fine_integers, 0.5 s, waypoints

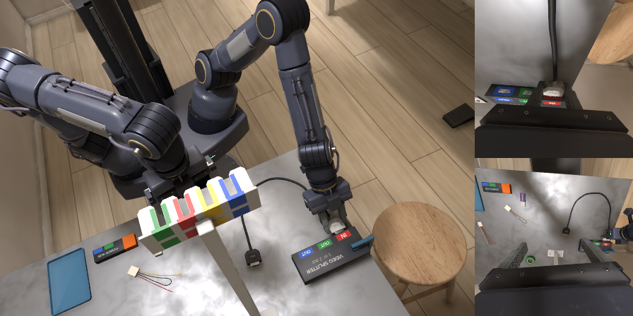R 441 -58 303, 0 0 -100, 0 100 0, 110. L 566 232 21, 49 -8 -87, 15 99 0, 39. Camera 860 -68 961, -55 17 -82, 50 85 -16
44150,-5800,30256,2,-31397,16,11000,56567,23180,2082,1969,26109,-552,3896

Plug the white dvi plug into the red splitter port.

44117,-5793,30269,-4,-31406,11,11000,57748,23008,2108,1972,26093,-555,2932
